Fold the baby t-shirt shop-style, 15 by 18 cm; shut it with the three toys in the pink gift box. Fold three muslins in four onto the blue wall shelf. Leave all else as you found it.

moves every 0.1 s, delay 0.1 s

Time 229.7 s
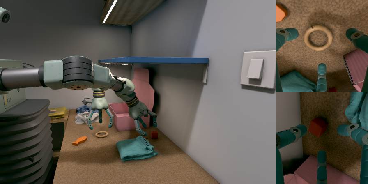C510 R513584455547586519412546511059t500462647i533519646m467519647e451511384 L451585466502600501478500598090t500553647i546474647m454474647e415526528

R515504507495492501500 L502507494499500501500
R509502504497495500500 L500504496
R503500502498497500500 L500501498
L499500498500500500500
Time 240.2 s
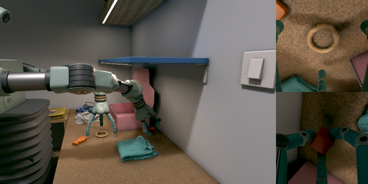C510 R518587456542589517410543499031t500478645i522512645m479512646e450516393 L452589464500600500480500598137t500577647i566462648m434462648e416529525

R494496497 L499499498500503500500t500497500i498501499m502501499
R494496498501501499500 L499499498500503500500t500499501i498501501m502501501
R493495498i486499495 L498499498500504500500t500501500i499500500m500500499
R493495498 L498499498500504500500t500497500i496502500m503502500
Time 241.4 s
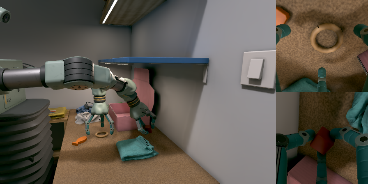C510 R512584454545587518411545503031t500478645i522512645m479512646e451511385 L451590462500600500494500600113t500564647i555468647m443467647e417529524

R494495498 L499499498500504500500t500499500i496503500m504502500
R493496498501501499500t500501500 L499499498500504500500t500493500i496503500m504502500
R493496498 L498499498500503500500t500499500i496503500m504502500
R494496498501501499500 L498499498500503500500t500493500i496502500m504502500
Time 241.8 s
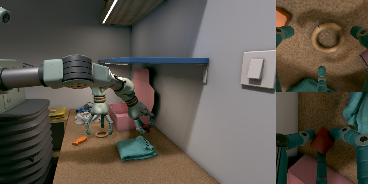C510 R510583454546587518411546505031t500478645i522512645m479512646e451510384 L451590461500600500498500600104t500559647i551471647m447469647e417528523

R494496497i487498495 L498499499500503500500t500499500i496502500m504503500
R494496497 L498499499500504500500t500493500i496502500m504503500
R494496498501501499500 L498499499500503500500t500494500i496502500m504503500
R494496498i486498495 L498499498500503500500t500493500i496502500m504502500
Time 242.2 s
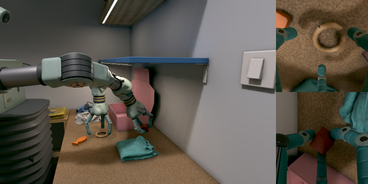C510 R509582453546587519412546506031t500478645i522512645m479512646e451509382 L451590461500600500503500600093t500554647i547473647m452472647e417528523

R494496498501501499500t500501499 L499499498500503500500t500495500i496502500m504502500
R494495498 L499499498500504500500i496503500m504502500
R494495498m514499495 L499499498500504500500t500496500i496503500m504503500
R494496498501501499500 L498499498500503500500t500495500i496503500m504503500
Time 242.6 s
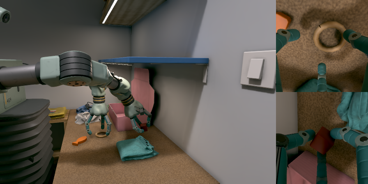C510 R507581452548586519412547507031t500478645i522512646m479512646e451507380 L451590460500600500507500600082t500548647i542476647m456475647e417528522

R494496498 L498498498500503500500t500495498i496502499m504503500
R493496498 L498498498500503500500t500495496i495502497m504502499
R493496498500501499500i487498495m514498495 L499499499500504499500t500496495i496502496m505502497
R494496498 L499499499500504499500t500495494i495503494m504502496
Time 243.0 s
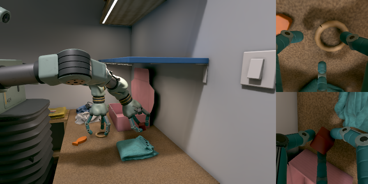C510 R505580451549585519413548509031t500478645i522512646m479512646e451506378 L450590460500600500512500599068t500541643i536479644m462478646e418528522

R494496498501501499500 L499499499500503500500t500496495i496503494m505503494
R494495498i486498495 L498499498500503500500t500495494i496502494m504503494
R494496498501501500500 L498499498500503500500i497502495m504502494
R495495498501501499500 L498499498500504500500i496502494m504502494
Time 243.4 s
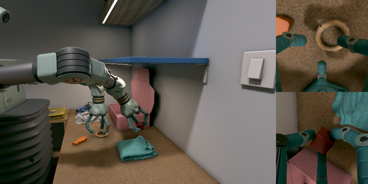C510 R503579451550585519413549510031t500478645i522512646m479512646e451505377 L450590459500600500517500599055t500535636i531482637m468482638e418527522

R494496498 L499498498500503500500m504502494
R494496498 L499499498500503500500t500499499i496502498m504502496
R494496498501501500500 L499499498500503500500t500498498m504502498
R494496498 L498499499500504500500t500497497i496502499m504502499
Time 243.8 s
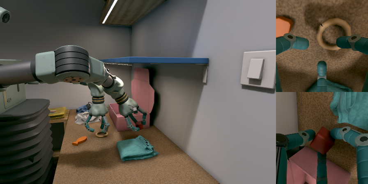C510 R501578450551584520414549511031t500478645i522512646m479512646e450504375 L450590458500600500520500598049t500534635i527484633m472484633e418527521

R494496498501501499500 L498499499500504500500t500496498i496502500m504503500
R493496498 L498499498500503500500t500491499i495503500m504503500
R493496498501501499500 L498499498500503500500t500497500m504503500
R494496498 L499499498500503500500t500493500i496503500m505502500
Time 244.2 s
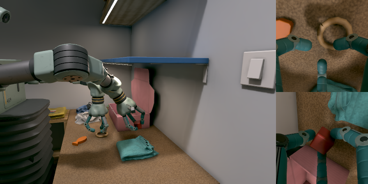C510 R499577450552583520414550513031t500478645i522512646m479512646e450503374 L450590458500600500525500597037t500527633i522487633m477487633e418527521

R495496498 L499499499500503500500t500498499i498501499m502501499
R496496498 L499499499500503500500t500500499i499501500m501500500
R496497499500501499500 L498498499t500501500i499500500m501500500
Lt500499499i496502498m504502498
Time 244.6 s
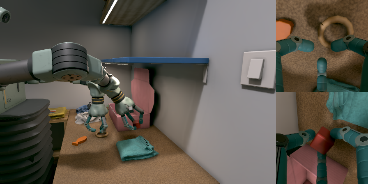C510 R498576449552583520415550514031t500478645i522512646m479512646e450502373 L450590457500600500529500596032t500525632i520489633m480488632e418527520

Lt500496501i498501500m502501500
L499499500t500498500i497502499m502502499
Lt500500501i501500501m499500501
Lt500499500i499501500m501501500
Lt500499500i501499501m499500501
